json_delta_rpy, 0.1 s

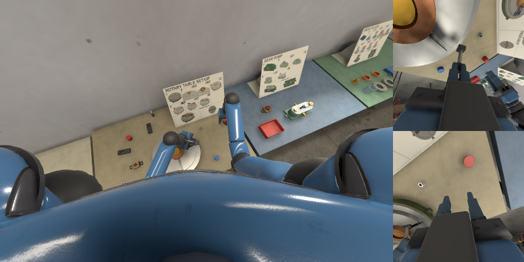R 509 -204 137, 0 0 -100, 0 -100 0, 42. L 377 2 147, 27 -45 -85, 82 -35 45, 8. Base. Camera 91 -3 899, 42 -2 -91, -5 -100 0

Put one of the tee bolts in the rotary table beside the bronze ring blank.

{"left": {"position": {"x": 1.6, "y": -3.3, "z": -0.1}, "rotation": {"roll": -3.3, "pitch": 4.4, "yaw": 7.8}, "grip": 0.00}}
